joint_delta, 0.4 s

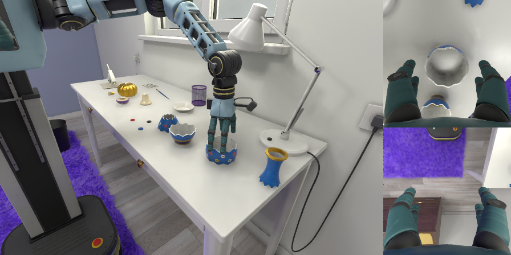R joints 113 -12 -102 29 -65 102 131, 554 27 366, 0 0 -100, 0 100 0, 112, tips 19 -66 131, 19 66 131, -19 66 131, -19 -66 131. L joints -63 122 22 75 -61 50 -65, 485 510 71, 6 3 -100, 45 -89 0, 112, tips 19 66 131, 19 -66 131, -19 -66 131, -19 66 131. Torso joints 684. Camera 817 103 371, -68 57 -46, 64 77 2

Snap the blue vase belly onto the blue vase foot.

R501501500502500500501500 L463572420466630423447500
